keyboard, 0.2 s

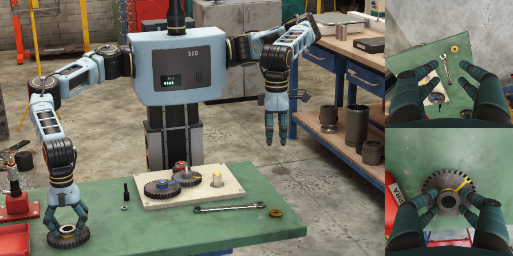R -361 765 1363, 0 100 0, 99 0 12, 38, tips 18 -27 131, 19 27 131, -19 27 131, -19 -27 131. L 206 569 1483, 0 100 0, -7 0 -100, 37, tips 19 27 131, 19 -27 131, -19 -26 131, -19 27 131. Base. Camera 796, -1 34 94, 100 4 0

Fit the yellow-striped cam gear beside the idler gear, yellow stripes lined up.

R> x15 thumb 0 2 -1 index 0 -2 -1 middle 0 -2 -1 ring 0 3 -1 L> x1
